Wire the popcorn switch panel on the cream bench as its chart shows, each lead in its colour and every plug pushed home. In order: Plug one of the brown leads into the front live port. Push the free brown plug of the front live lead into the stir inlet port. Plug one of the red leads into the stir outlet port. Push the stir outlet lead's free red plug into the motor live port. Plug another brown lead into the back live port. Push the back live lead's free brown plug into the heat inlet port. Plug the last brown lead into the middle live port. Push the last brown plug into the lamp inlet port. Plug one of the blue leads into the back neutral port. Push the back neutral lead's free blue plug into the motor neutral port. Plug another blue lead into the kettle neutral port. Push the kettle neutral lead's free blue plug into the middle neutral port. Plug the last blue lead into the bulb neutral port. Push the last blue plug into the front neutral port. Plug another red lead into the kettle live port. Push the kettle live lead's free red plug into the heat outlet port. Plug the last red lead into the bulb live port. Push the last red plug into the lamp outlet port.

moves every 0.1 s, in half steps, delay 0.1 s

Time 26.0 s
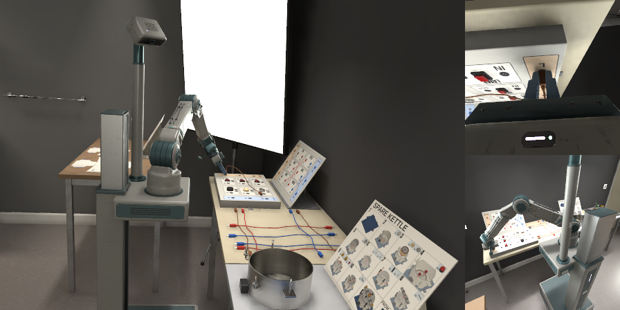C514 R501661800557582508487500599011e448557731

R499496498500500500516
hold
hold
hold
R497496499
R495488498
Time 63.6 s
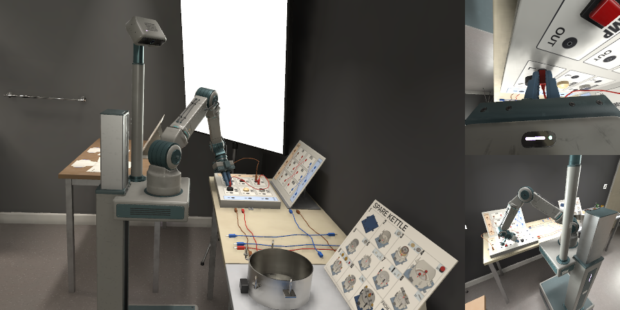C514 R507661742536580451580500560011e469548717

hold
hold
R499500498
R498496501
R497488504
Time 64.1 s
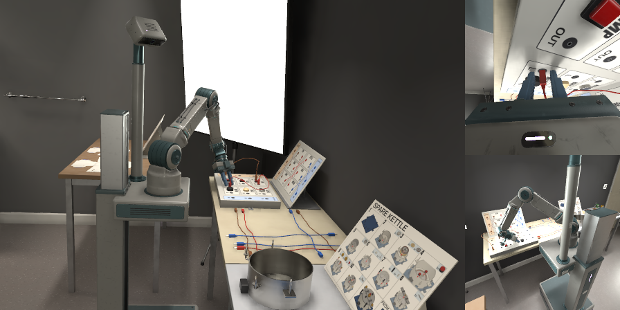C514 R507661742536579451580500560027e469548717

R495476507
R490460512
R488440515500500500509
R489422517501500502500
R494414510505500504500
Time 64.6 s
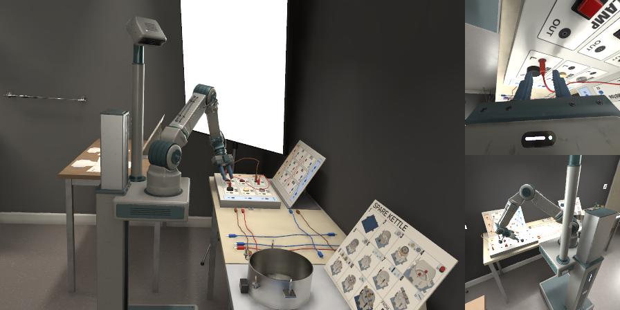C514 R505651745536580451580500560036e467544715

R503420496514498511500
R517440476525494519500
R533466451535488529500
R547490433541482535500
R559502418541476535500
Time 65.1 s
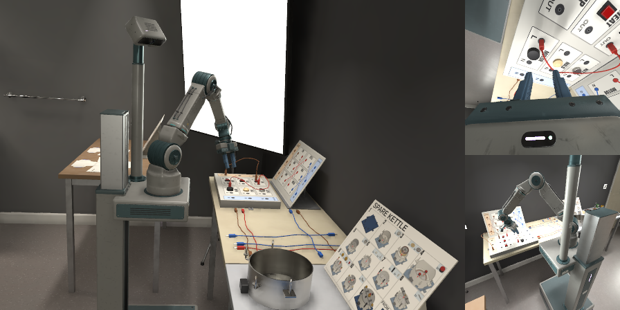C514 R508636739525592470576500564036e467529697

R564508406535470534500
R569510397530464532500
R571510394524460530500
R575510392519456528500e569516393
R574510390516456528500e574530395
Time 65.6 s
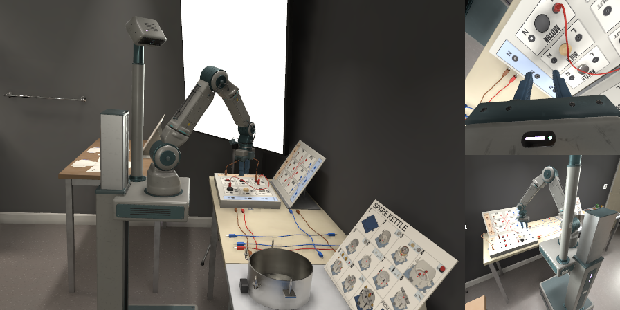C514 R525639715501600499554500584036e479522669

R572510387516456530500
R571508385514456531500
R569510386509456531500
R569510384507456530500
R570510383502452530500
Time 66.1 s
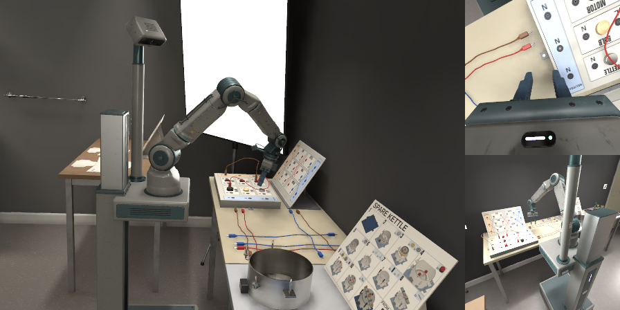C514 R542641686473596505518500598036e497532645

R572510378501446529500
R572512378498438526500
R574512377495434525500
R576510376491430522500e553586498
R577510375488428520500e545582504
